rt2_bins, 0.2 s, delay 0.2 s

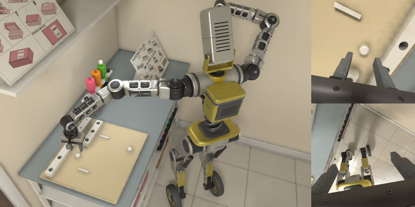R 366 -170 415, 0 0 -100, 0 -100 0, 110. L 79 764 86, 0 0 -100, 47 88 0, 44. Base. Camera -846 681 1250, 67 -26 -70, -35 -94 2

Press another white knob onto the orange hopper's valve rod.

0 128 128 128 128 128 128 0 128 128 127 128 128 128 153 128 128 128
